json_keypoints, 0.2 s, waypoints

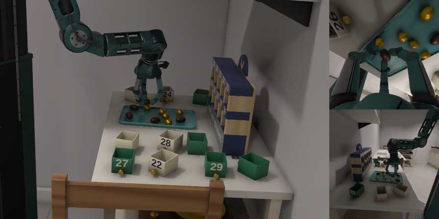R 265 335 52, 0 0 -100, 72 -69 0, 24, tips 0 -20 152, 18 11 152, -18 10 152. Base. Camera 1025 -971 583, -43 83 -35, 87 48 7
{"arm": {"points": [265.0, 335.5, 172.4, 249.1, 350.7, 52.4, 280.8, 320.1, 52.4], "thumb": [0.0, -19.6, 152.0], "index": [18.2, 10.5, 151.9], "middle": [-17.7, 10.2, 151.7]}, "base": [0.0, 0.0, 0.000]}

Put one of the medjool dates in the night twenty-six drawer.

{"arm": {"points": [224.4, 369.7, 187.3, 215.0, 381.0, 67.3, 233.7, 358.3, 67.3], "thumb": [0.0, -15.6, 150.0], "index": [11.9, 6.9, 148.8], "middle": [-12.5, 6.7, 149.6]}}
